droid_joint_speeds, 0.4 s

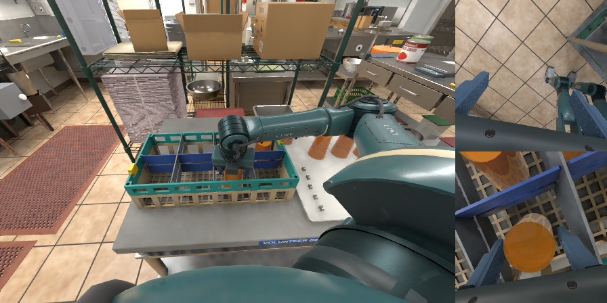R joints 73 61 -84 126 -119 92 105, 402 -266 92, 23 -19 -96, -64 -77 0, 71. L joints 109 83 -90 106 -82 107 -155, 374 433 257, 0 0 -100, 0 -100 0, 110. Torso joints 431. Base. Head -33 42. Camera 99 -46 516, 62 -41 -67, -55 -84 0

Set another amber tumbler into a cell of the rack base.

[0.03, 0.00, 0.03, 0.01, 0.04, 0.03, -0.01, 0.36, 0.00, 0.00, 0.00, 0.00, 0.00, 0.00, 0.00, 0.00, 0.000, 0.000, 0.000, 0.000, 0.00, 0.00]
